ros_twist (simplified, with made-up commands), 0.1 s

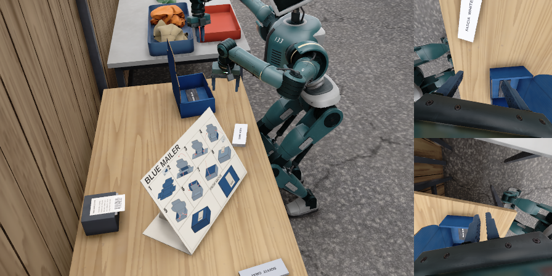R 418 -280 191, 0 15 -99, -94 -33 -5, 14. L 396 195 179, 1 -22 -98, 96 -26 7, 85. Base. Camera 698 1654 1086, -11 -78 -62, -98 18 -5

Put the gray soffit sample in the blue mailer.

right_twist: {linear: {x: 0.000, y: 0.000, z: 0.000}, angular: {x: 0.00, y: 0.00, z: 0.00}}
right_gripper: {position: 0.014}
left_twist: {linear: {x: -0.069, y: 0.115, z: 0.033}, angular: {x: 0.21, y: -0.07, z: -0.17}}
left_gripper: {position: 0.085}
cmd_vel: {linear: {x: 0.000, y: 0.000}, angular: {z: 0.00}}
